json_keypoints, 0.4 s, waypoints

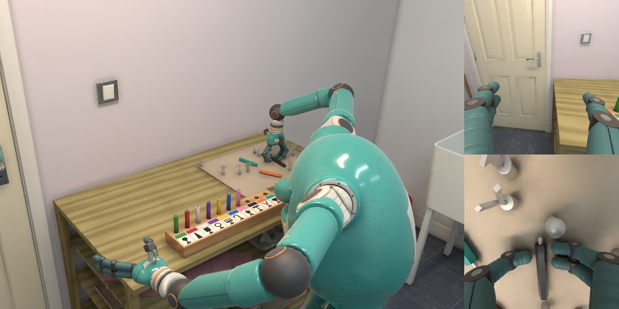R 247 -657 2, 0 0 -100, -70 -71 0, 25, tips 0 -22 129, 12 21 130, -12 21 130. L 536 333 204, 83 -55 -5, -55 -83 -6, 126, tips 0 75 145, 12 -74 147, -12 -74 147. Base. Camera 102 1246 977, 16 -88 -45, -98 -19 3
{"right": {"points": [246.3, -657.7, 122.3, 262.7, -641.2, 2.4, 230.8, -673.4, 2.2], "thumb": [0.0, -21.7, 128.9], "index": [11.5, 20.7, 129.7], "middle": [-11.5, 20.8, 129.8]}, "left": {"points": [436.0, 398.6, 209.9, 495.8, 271.8, 199.6, 576.4, 393.3, 208.8], "thumb": [0.0, 75.1, 145.4], "index": [11.5, -74.1, 146.5], "middle": [-11.5, -74.1, 146.5]}, "base": [0.0, 0.0, 0.000]}

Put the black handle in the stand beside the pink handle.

{"right": {"points": [246.1, -658.3, 120.9, 259.1, -644.2, 1.0, 233.4, -670.2, 0.8], "thumb": [0.0, -17.2, 130.0], "index": [11.5, 15.5, 130.9], "middle": [-11.5, 15.7, 130.9]}, "left": {"points": [436.3, 397.8, 210.3, 496.1, 271.1, 199.9, 576.7, 392.6, 209.2]}, "base": [0.1, 0.2, 0.000]}
